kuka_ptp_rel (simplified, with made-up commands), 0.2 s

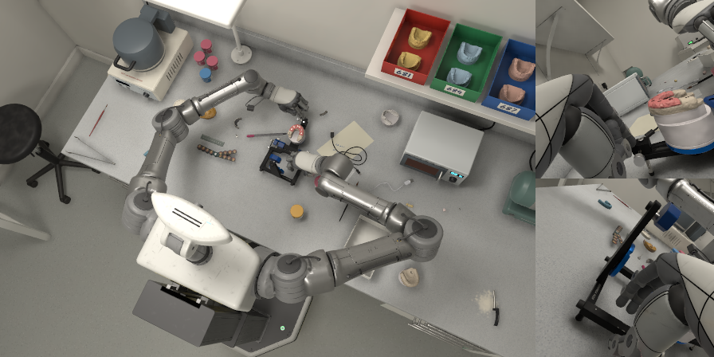R joints 59 64 -80 130 74 -29 -8, 482 -82 50, 2 19 -98, 9 98 19, 36, tips 14 25 134, 25 77 136, 6 77 135, -12 77 131. L joints 56 33 -50 70 132 -53 -72, 683 -11 63, -5 -61 -79, -6 79 -61, 0, tips 22 -47 87, 19 -51 134, 6 -47 80, -11 -43 71. Torso joints 751. Base. Camera 26 -356 1599, 23 23 -95, 40 -91 -12

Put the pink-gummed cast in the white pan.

R: PTP_REL {A1 3.65, A2 2.36, A3 -0.09, A4 1.47, A5 4.67, A6 -0.03, A7 -0.94}
R: GRIP(35.5)
